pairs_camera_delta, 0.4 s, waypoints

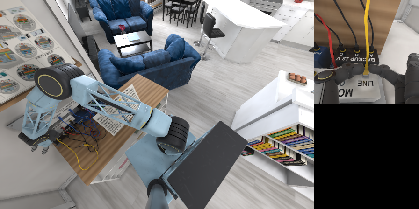R -796 263 823, -39 31 87, -55 68 -49, 8, tips 0 -17 157, 30 110 169, 0 14 160, -30 126 156. Base. Camera 1809, 0 -54 -84

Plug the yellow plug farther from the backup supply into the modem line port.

position x=-8 y=-4 z=+2 rotation rx=-0.5 ry=-1.4 rz=-1.1 grip=-8 thumb thumb_x=+0 thumb_y=+16 thumb_z=-10 index index_x=+0 index_y=+1 index_z=-1 middle middle_x=+0 middle_y=-24 middle_z=-16 ring ring_x=+0 ring_y=+0 ring_z=+0
